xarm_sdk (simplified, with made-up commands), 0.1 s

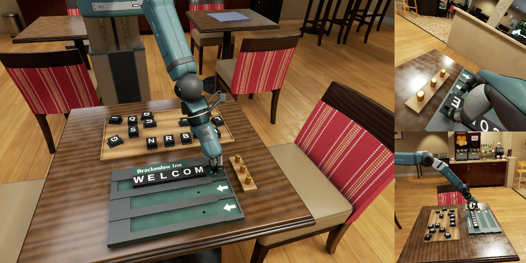R 726 219 814, -11 25 -96, 99 -10 -13, 21, tips 15 21 124, 15 70 125, 7 44 65. Camera 1182 -1 1328, -74 25 -62, 32 95 1
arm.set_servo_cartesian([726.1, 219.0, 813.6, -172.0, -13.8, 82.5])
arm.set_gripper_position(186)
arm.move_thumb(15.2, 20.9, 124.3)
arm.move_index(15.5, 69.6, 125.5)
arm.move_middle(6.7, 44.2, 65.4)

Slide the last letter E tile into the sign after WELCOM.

arm.set_servo_cartesian([726.2, 219.0, 808.4, -172.2, -13.7, 82.5])
arm.set_gripper_position(59)
arm.move_thumb(15.5, 27.8, 123.2)
arm.move_index(16.1, 63.8, 123.9)
arm.move_middle(6.6, 44.2, 65.5)
